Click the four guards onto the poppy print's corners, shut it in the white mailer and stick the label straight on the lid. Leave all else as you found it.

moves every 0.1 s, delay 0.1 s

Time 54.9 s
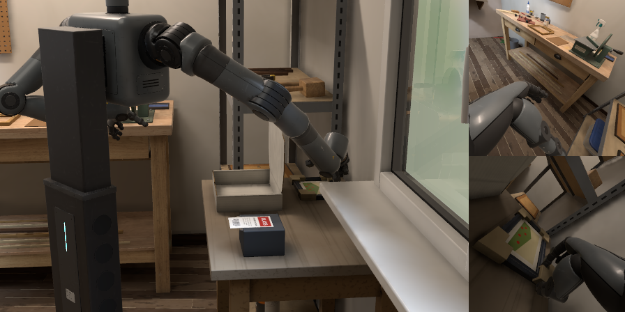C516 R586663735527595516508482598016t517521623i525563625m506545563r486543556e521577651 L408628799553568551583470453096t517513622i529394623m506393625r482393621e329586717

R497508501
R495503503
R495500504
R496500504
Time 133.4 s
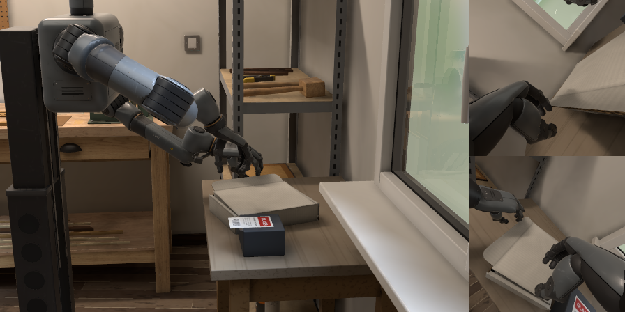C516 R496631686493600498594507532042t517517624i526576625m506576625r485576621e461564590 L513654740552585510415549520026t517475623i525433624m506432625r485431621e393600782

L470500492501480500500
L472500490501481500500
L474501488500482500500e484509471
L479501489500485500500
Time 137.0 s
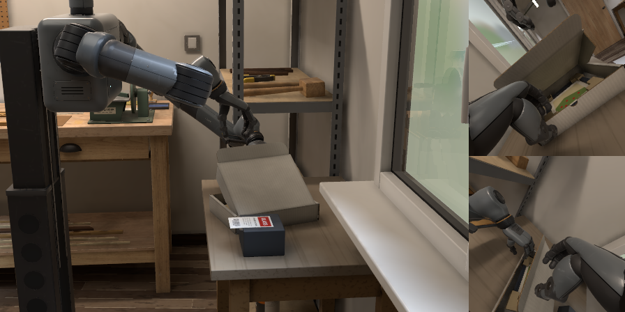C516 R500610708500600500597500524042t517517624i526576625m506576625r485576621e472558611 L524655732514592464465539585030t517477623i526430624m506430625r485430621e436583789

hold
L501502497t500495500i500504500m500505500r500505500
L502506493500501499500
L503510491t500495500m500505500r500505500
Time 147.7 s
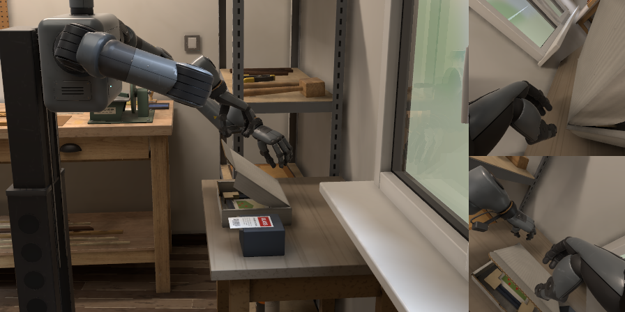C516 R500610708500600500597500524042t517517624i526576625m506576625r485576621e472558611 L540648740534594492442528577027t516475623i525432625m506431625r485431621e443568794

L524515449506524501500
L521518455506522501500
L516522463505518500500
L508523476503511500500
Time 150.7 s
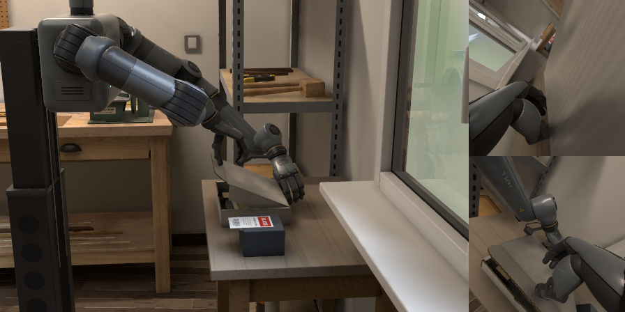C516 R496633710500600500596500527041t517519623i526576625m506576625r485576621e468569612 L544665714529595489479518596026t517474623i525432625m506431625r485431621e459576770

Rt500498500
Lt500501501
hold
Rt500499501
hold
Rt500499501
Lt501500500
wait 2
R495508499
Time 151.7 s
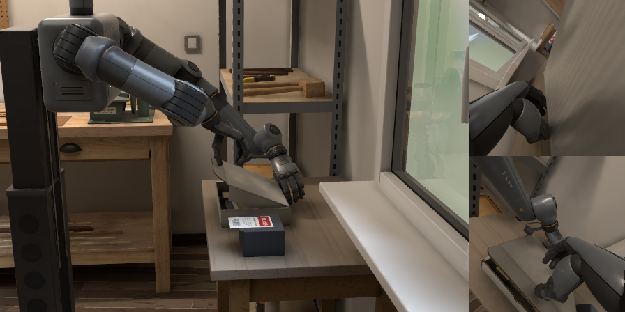C516 R496633710500600500596500527043t517517624i526576625m506576625r485576621e468569613 L544665714529595489479518596027t517475624i525432625m506431625r485431621e459576770

R491517499
R490521498e496508502
R490522498e497507502
R491522499
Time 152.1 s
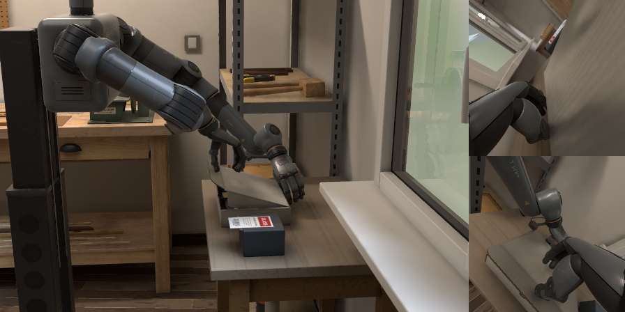C516 R493640709500600500596500527043t517517624i526576625m506576625r485576621e467573613 L544665714529595489479518596027t517475624i525432625m506431625r485431621e459576770

R492523500t500500499
R493523500
R494522499500500499500 Lt500500499
R494518499501500496500
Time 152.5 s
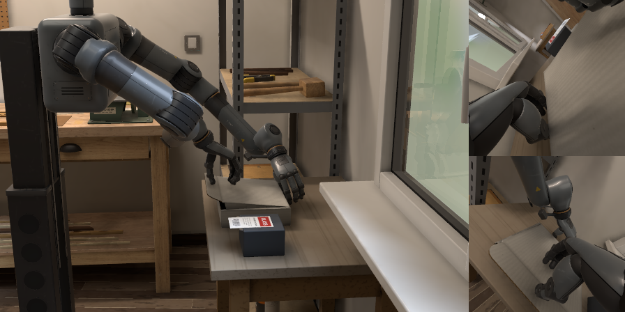C516 R489650709500600500596500527042t517518623i526576625m506576625r485576621e464578614 L544665714529595489479518596027t517475624i525432625m506431625r485431621e459576770

R494515499502500492500t500498500
R495511499504500488500e493509500
R496509498504500487500t500498501
R498507499504500486500
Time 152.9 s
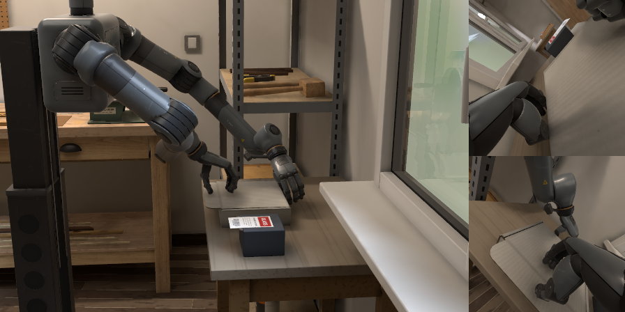C516 R487655709514599504595486527042t517518623i526576625m506576625r485576621e461582614 L544665714529595489479518596027t517475623i525432625m506431625r485431621e459576770

R499507499504500486500 Lt500500501
R500506499504500486500
R502505499504500486500
R503505499505500486500t501498501e495507505
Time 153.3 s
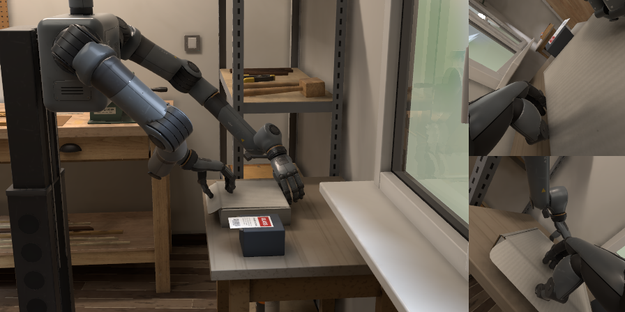C516 R488657709533594509590465526043t516517624i526576625m506576625r485576621e458587615 L544665714529595489479518596027t516475624i525432625m506431625r485431621e459576770

R505505499505501486500e496506506 Lt501500500
R509504499504500488500
R512504499503500490500t503501500
R512505499t504503500 Lt502500500
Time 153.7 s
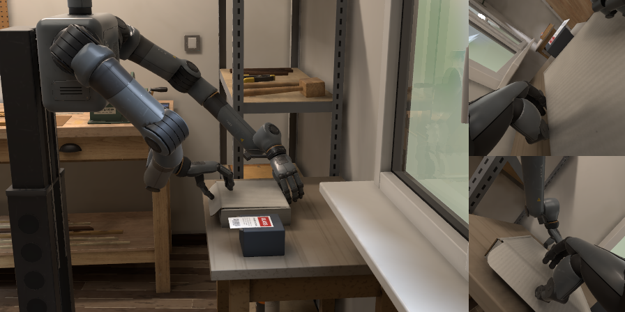C516 R489656709549586515582449524047t515513624i526576625m506576625r485576621e457588617 L544664714529595489479518596027t516475624i525432625m506431625r485431621e459577770

Rt504505500
Rt504507500 L500501499500500500500t503499500
Rt504508500
R507505499t504509500 Lt504499500
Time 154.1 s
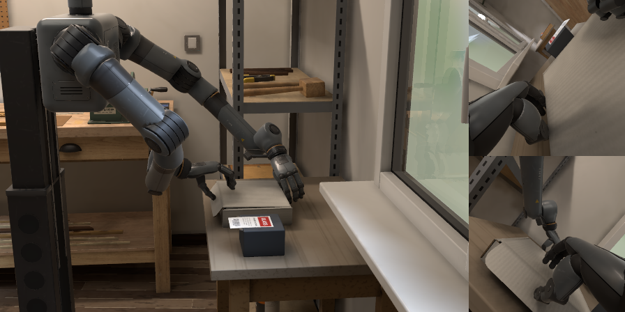C516 R489656709551585515581447523048t516512624i526576625m506576625r485576621e457588617 L544664714529595489479518596028t515476624i525432625m506431625r485431621e459576769

R504508498500500498500t504510499 Lt504498500
R501510498500499498500t504511499
R500511498501498498500t504510499 Lt504498500
R501511498
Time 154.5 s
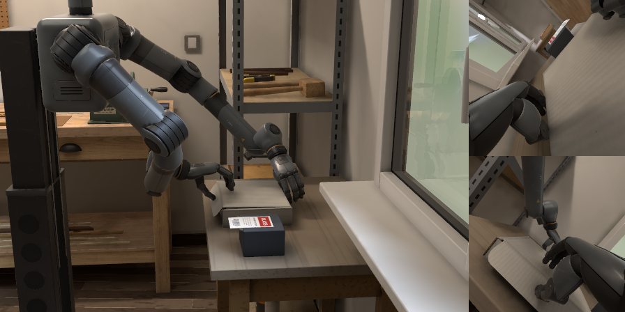C516 R488657709551585515581447525041t516519623i526576625m506576625r485576621e456589616 L544664714529595489480518596027t516475624i525432625m506431625r485431621e459576769

hold
R506507499500500499500t503501501
Rt502499502
Rt502497502 Lt504499500
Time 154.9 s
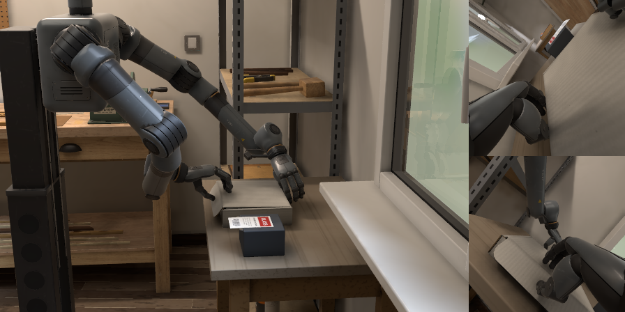C516 R487658708551585516581447526036t518524622i526576625m506576625r485576621e456589616 L544664714529595489480518596027t516475624i525432625m506431625r485431621e459576769

Rt502494502i500502500m500502500r500502500
R510505501499501502500t502486501i501507500m500507500r499508500
R513504502498501506500t501481501i501510500m500510500r499511500
R513503502497500507500t501482500
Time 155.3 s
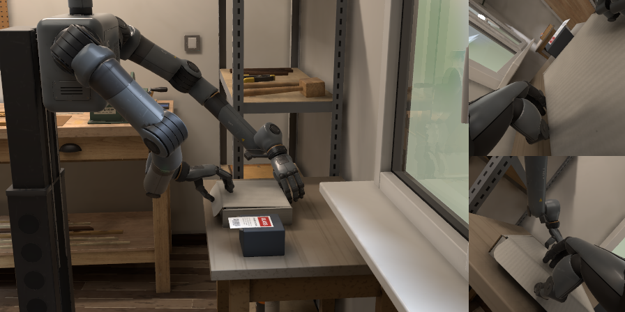C516 R488659709546587515583451526055t520511624i527582625m506582625r484583621e456588616 L544664714529595489480518596027t517475624i525432625m506431625r485431621e459576769

R511502502497500507500t499487499
R509501502498500507500m500502500e506493502
R508501502498500506500t498497499e506493502
R506501501498500505500t498506501i500498500m500499500e504496502 Lt502499500
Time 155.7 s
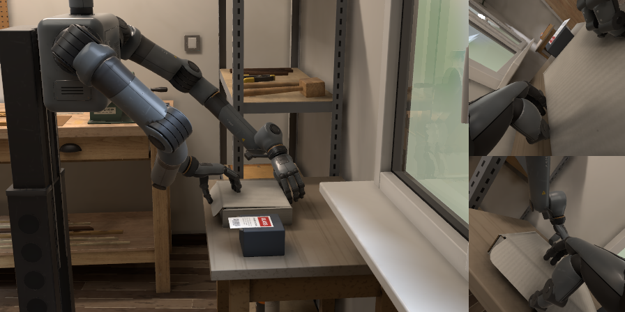C516 R491659710536592512588462528073t519498623i527586625m506587624r484587621e459585616 L544664715529595489479518596027t518475624i525432625m506431625r485431621e459576769

R505501500498500504500t498517501i500493500m500496500
R508498500t499527500i499489500m500493500
R510494500t500531499i499487499m500492500 Lt502499500
R511491500500501500500t500527498i499491499m500495499
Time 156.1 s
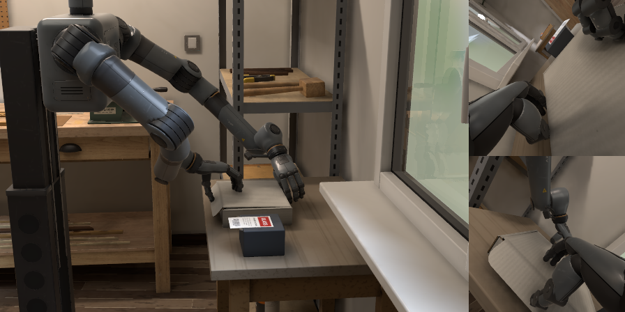C516 R492657711532594511590466529057t518506624i526577625m506581624r484587621e460584616 L544664715529595489479518596027t517475623i525432625m506431625r485431621e459576769

R513489500500501501500t500517499m500496500r501490500
R513489500499500501500t499496500i501513501m500507501r500500499
R513488500498500501500t498494500m500508501r500502500
R513489500498501503500t498495499e508489500 Lt504500500
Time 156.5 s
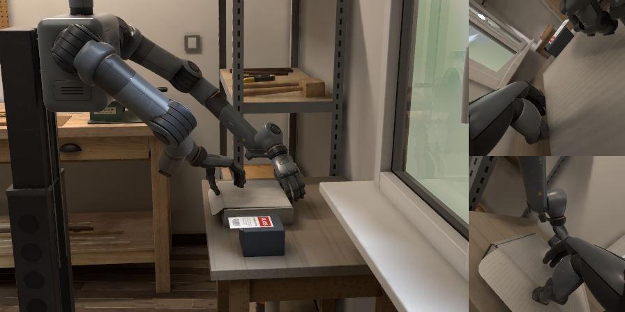C516 R496653711529595509591469529061t517506624i527583625m506585625r484585621e462581615 L544664714529595489480518596027t516475623i525432625m506431625r485431621e459576769

R511490500499500504500t499498499
R510490501499500504500
R510491501498500505500
R510492501497500506500t500501500
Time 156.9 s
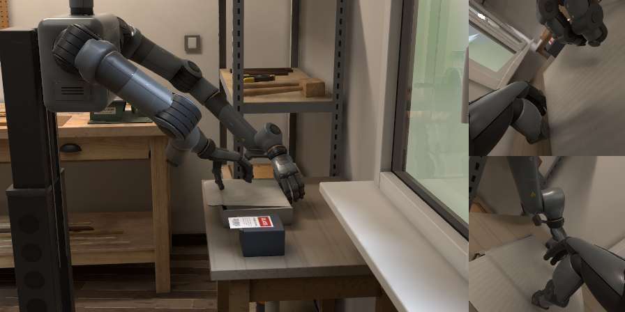C516 R500649711522597507593477529066t516504623i527587625m506587625r484587621e465577615 L544664714529595489479518596026t518475623i525432625m506431625r485431621e459576770

R509494501498500507500
R505497501 Lt501500501
R501499500499500501500t500502501 L499501500
Lt500500501
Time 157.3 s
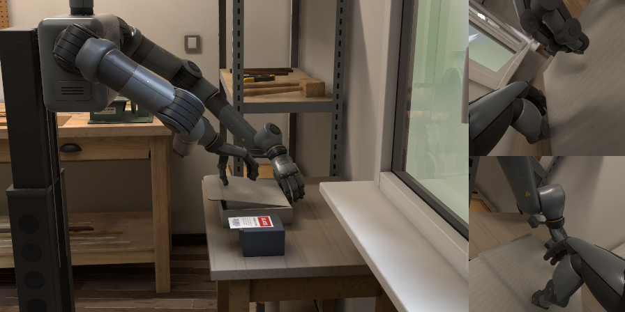C516 R502647711516599505594484530065t516505623i527587625m506587625r484587621e466575615 L544665714529595489479517596027t518475624i525432625m506431625r485431621e459576770

R500500500500500500500
R500500500t501501500 Lt500500499
R500500500500501501500t501497500i500504500m500504500r500504500
R499502502498504508500t501490500i501510500m500510500r499510500
R498503504496506515500t501483499i501514500m500514500r499514500e505495513
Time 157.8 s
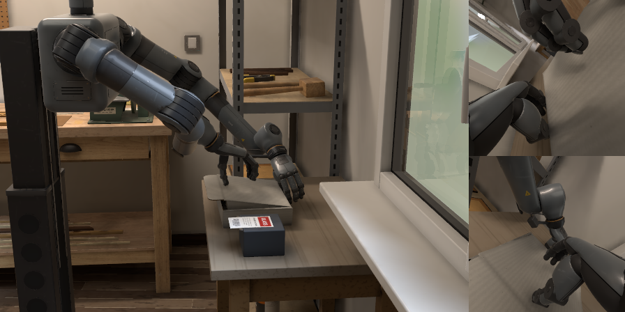C516 R502647711513599504595486528067t517505624i527589625m506589625r484589621e466575617 L544665714529595489479517596026t517475623i525432625m506431625r485431621e459576770

R493502503496504514500t501478495i501515498m500516499r499515500e505494511
R489500501497502510500t501482494m500511500
R486499499497500508500t500488495r499506500
R485498498498500506500
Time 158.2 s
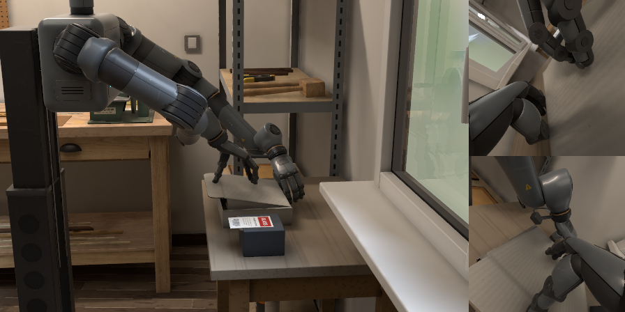C516 R498648712494600499597506523096t518481619i529603624m506607625r482606621e468573619 L544665714529595489479518596026t517475623i525432625m506431625r485431621e459576770

R484498498499500504500t499500500r500501500
R484499499499500503500t499506503 Lt500501501
R485499499500500500500t500508504
R486499499501500498500
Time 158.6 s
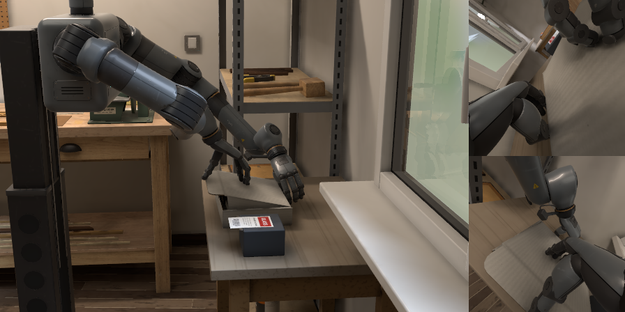C516 R491647712488599497597512523096t517482620i529603625m506608625r482607621e467574618 L544665714529595489479517596027t517475624i525432625m506431625r485431621e459576770

R489501498501500496500t500503501e499501498
R493503499501500494500m500499500
R496504500502500493500
R498505500502500492500i500504498
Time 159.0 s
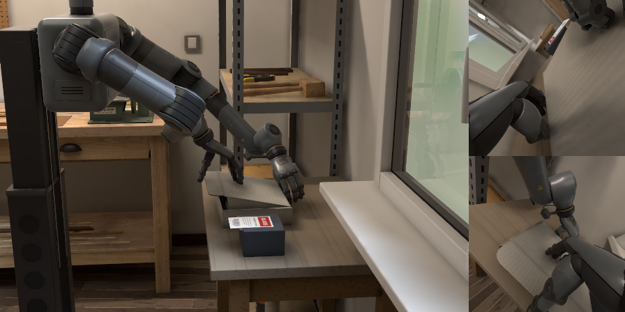C516 R488648711496600499597504524096t517487622i529603624m506607625r482607621e466575618 L544665714529595489479518596028t517476624i525432625m506431625r485431621e459576770

R500505500502500493500 Lt501499499
R501503500501500495500i501505498
R501502500
R501501500500500499500i501506498
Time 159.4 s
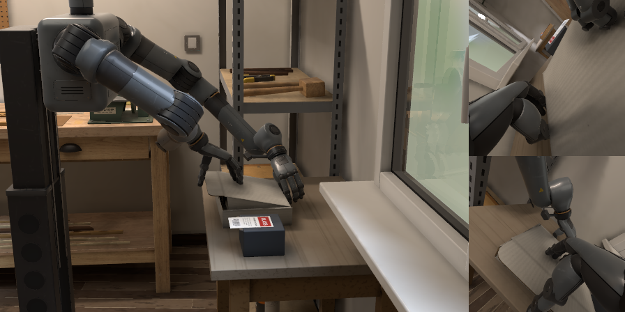C516 R488649711505600501597495523096t517487622i529604624m506607625r482607621e465577618 L544665714529595489479518596027t517475623i525432625m506431625r485431621e459576770

hold
Ri500503499
Ri500499500
Ri500498501
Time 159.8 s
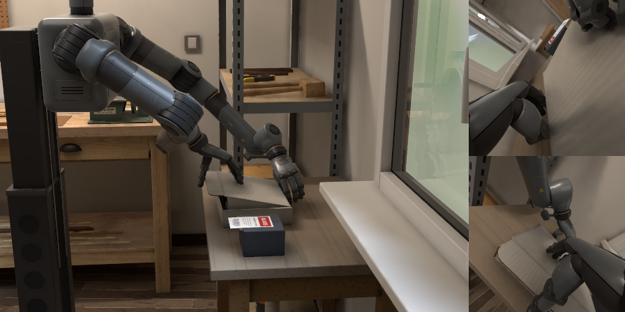C516 R488650712506600501597494523096t517487622i529607623m506607625r482607621e465577618 L544665714529595489479518596027t517475623i525432625m506431625r485431621e459576770

Ri500498501
hold
hold
Lt500501501
Rm500500499
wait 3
